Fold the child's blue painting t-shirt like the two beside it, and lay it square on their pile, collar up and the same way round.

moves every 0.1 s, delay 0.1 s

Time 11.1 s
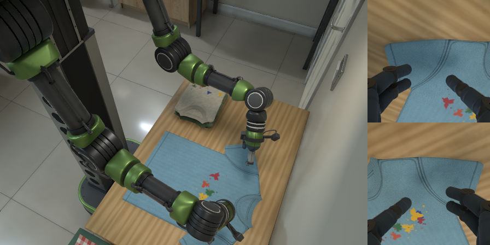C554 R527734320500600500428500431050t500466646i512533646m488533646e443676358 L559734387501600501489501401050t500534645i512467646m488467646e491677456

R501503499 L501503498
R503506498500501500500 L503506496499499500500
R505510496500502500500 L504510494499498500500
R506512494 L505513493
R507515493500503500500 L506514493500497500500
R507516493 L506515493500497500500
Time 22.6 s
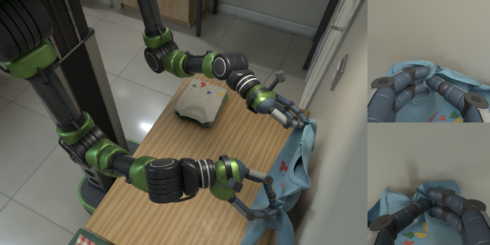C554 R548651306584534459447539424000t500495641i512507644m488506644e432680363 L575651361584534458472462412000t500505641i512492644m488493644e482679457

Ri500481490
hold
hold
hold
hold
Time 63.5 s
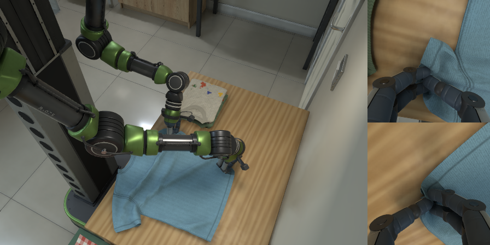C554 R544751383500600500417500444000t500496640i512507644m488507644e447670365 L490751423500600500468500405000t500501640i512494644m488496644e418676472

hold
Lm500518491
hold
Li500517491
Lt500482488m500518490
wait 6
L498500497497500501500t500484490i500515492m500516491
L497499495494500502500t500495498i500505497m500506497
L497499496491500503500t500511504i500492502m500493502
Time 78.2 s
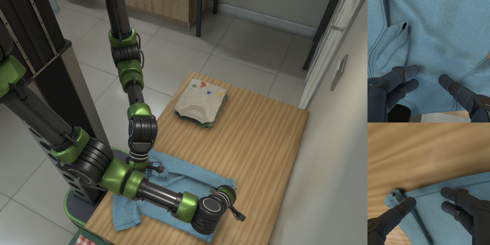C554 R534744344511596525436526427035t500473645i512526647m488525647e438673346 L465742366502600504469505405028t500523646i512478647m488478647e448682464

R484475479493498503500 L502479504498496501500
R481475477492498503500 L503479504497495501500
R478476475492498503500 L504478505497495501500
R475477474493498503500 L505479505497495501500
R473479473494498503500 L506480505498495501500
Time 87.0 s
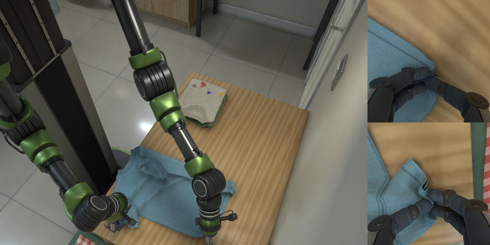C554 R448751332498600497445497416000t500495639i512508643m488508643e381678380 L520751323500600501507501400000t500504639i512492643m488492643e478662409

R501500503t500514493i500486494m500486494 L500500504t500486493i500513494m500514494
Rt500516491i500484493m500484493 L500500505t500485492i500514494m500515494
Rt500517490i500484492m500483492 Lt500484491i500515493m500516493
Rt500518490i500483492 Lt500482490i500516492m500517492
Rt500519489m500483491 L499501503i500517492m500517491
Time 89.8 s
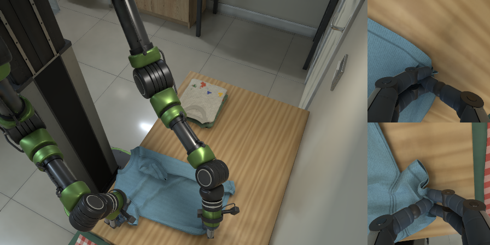C554 R449746334501600502445502416000t500496640i512507644m488507644e381678381 L521748325498600494504494400000t500499639i512495645m488498643e477667415

L499498500502499500500t500528506i500478502m500478503
L499498499t500522504
L499498499502499499500i500491501m500491501
L499499500502499499500
L499499500502499499500i500499500
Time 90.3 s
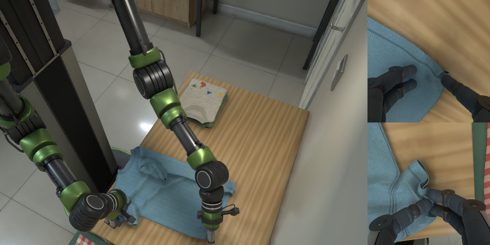C554 R449746334501600502445502416000t500496640i512507644m488507644e381678381 L521748325498600496505497400035t500527645i512474646m488475646e477666414

L498499500502499499500
L498498499502499499500
L498498499502499499500
L499498499502499500500
L499499500502500500500
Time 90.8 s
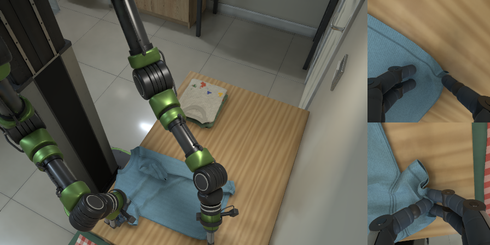C554 R449746334501600502445502416000t500496640i512507644m488507644e381678381 L521748324499600499507499400036t500527645i512474646m488474647e477665413

L499499500502500500500
hold
hold
hold
L500500501m500499500
L500502502
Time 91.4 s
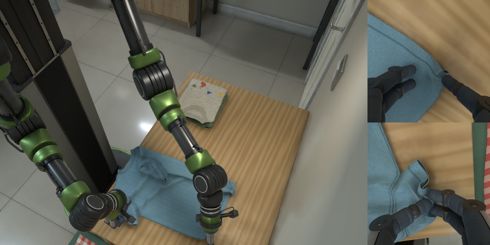C554 R449746334501600502445502416000t500496640i512507644m488507644e381678381 L520748324499600501507501400036t500527645i512474646m488474647e477664411

L500504502
L500506503501500500500
L499506503
L499506503
L499506502
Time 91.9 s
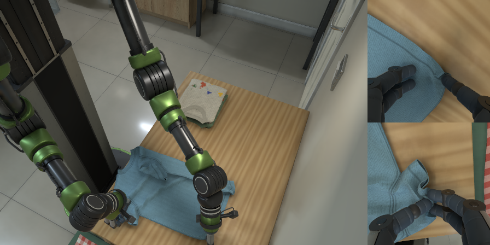C554 R449746334501600502445502416000t500496640i512507644m488507644e381678381 L520750325499600502507502400037t500527645i512474646m488474647e478663411

L500505502
hold
hold
L499501502501500500500t500501501
Li500499501
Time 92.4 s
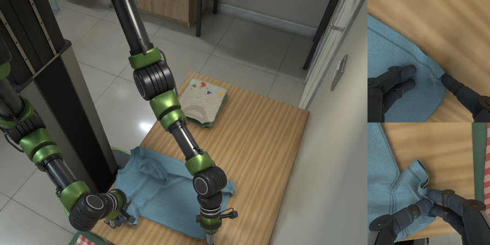C554 R448746334501600502445502416000t500496640i512507644m488507644e381678381 L520751325499600502507502400037t500527645i512474646m488474646e478663410

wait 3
L499502503t500500501i500501500
L499502504t500495499i500505499m500504499
L499502505t500487496i500510497m500510498
Lt500479492i500516495m500516495
L499501505t500476490i500519494m500519494
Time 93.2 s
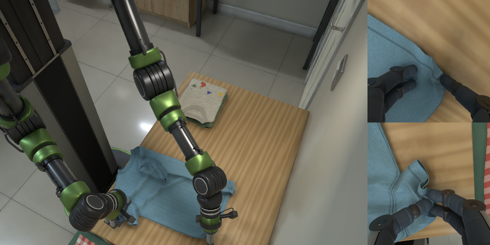C554 R449746334501600502445502416000t500496640i512507644m488507644e381678381 L520751325499600503507503400028t500523644i512477646m488477646e478663410

L500500504t500483493i500515495m500515495
L500499504t500493498i500509498m500508498
L499499504t500498501i500505500m500505500
L499499505t500499501i500503500m500503500
L499500505t500498501i500504500
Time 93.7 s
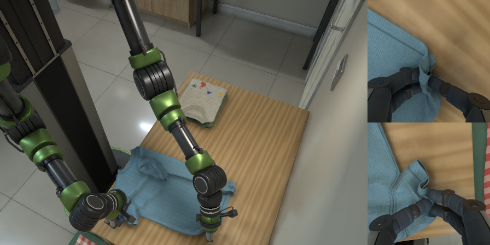C554 R449746334501600502445502416000t500496640i512507644m488507644e381678381 L520751326499600503507503400000t500507639i512490643m488489643e478664411

Lm500503500
L499500504t500496500i500505499m500505499
L499500504t500494498i500506498m500507498
L499500505t500492497i500508497m500509497
L499500505t500491496i500509497m500510497
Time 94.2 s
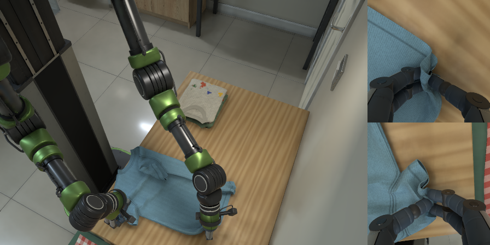C554 R449746334501600502445502416000t500496640i512507644m488507644e381678381 L520751327499600503507503400000t500507641i512491644m488490644e477665413

L499500505t500488494i500511495m500512495
L499501505t500483491i500515493m500516493
hold
Lm500515493
hold
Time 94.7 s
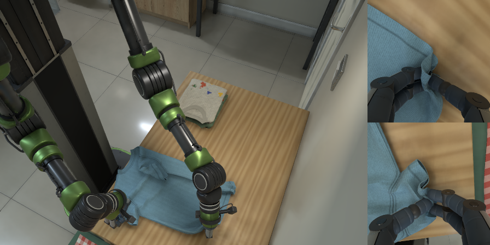C554 R449746334501600502445502416000t500496640i512507644m488507644e381678381 L520751329499600503507503400000t500507642i512491644m488491645e477666414

Lt500481489i500517492m500517492
Lt500479488i500519491m500519491
Lt500478487i500519490m500520490
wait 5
R503487507500494503500 L500497502496501500500
R507475514500488507500 L502493503493501501500
R509469518501483509500 L503490503492502502500
R509470518502482510500 L504487503492502502500
R507475518502486508500 L504487503493503502500
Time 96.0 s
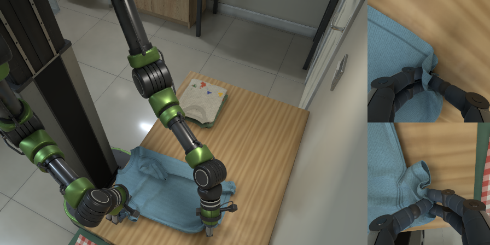C554 R450741337495600502454500411000t500496640i512507644m488507644e381679378 L521750329498600498506498400000t500506641i512492644m488491645e476668417

R507478518501492505500 L504488504493503502500
R507480519500496503500 L504489505494503503500
R507481521499499501500 L504489505493503503500
R508482522498499501500 L505489505493503503500
R508484523 L504490506493503502500
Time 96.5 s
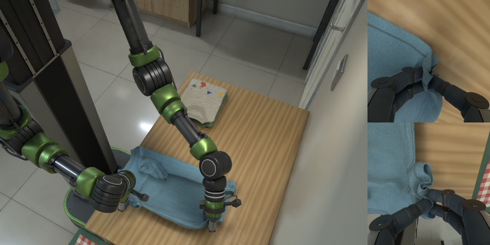C554 R453732344488599502465498406000t500496640i512507644m488507644e381680372 L522746330495599489502490401000t500506641i512492644m488491645e476670422

R509486523 L505491506494503502500
R509488524499500501500 L505492507494503502500
R509490525 L506492507494503502500
R509491525498500501500 L506493508494503502500
R510493525 L506494507493503502500
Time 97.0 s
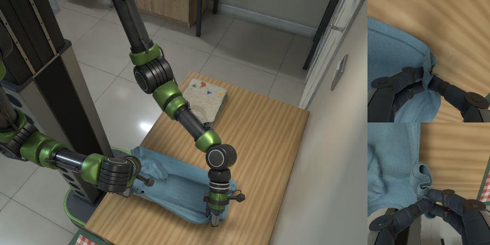C554 R457727352486599500465495406000t500496640i512507644m488507644e379679369 L524742332491598481499481402000t500506641i512492644m488491645e476672425

R510494526498500500500 L506495507493502502500
R510497526 L505496508493502502500
R509498526499500501500 L505496508494503502500
R509500525499500501500 L504497509494503502500
R509502525498500501500 L504498508493503502500
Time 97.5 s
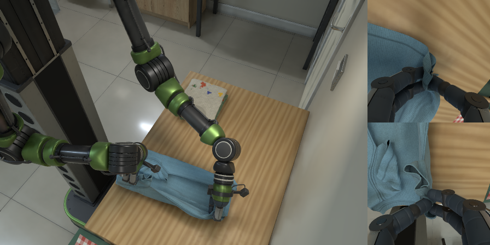C554 R461725362486599497465492406000t500496640i512507644m488507644e379680365 L527741334488596473496473404000t500506641i512492644m488491645e477673428

R509504524498501500500 L503500509493503502500
R509506524497502499500 L503501509493502502500
R508508523497504498500 L503501508493502502500
R508509522497505497500 L503502508493502502500
R507510521497505497500 L503502508494503502500
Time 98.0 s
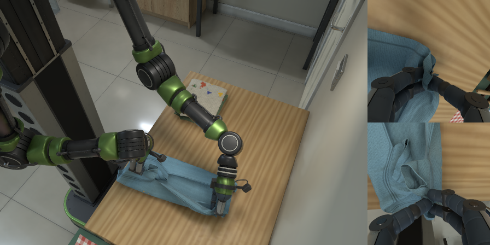C554 R464727371485599494464489407000t500496640i512507644m488507644e380680361 L528741337484592465493464407000t500506641i512492644m488491645e478673431

R507511520496505497500 L503503507494503501500
R506513519496505497500 L503504507494503501500
R506514518496506497500 L502504506493503501500
R505515516496506497500 L502505506493502501500
R505516514497506497500 L502506506493502502500
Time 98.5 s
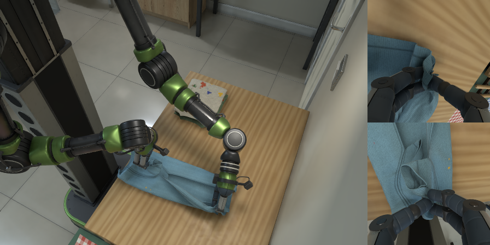C554 R467732378488599490457486411000t500496640i512507644m488507644e381680358 L529742340481589458491456411000t500506641i512492644m488491645e479673433

R504517513497505497500 L501506506493502502500
R503518511497505496500 L501506505493503501500
R503518510496505496500 L501507504493503501500
R502517508496505497500 L501506503494503501500
R501513506497504498500
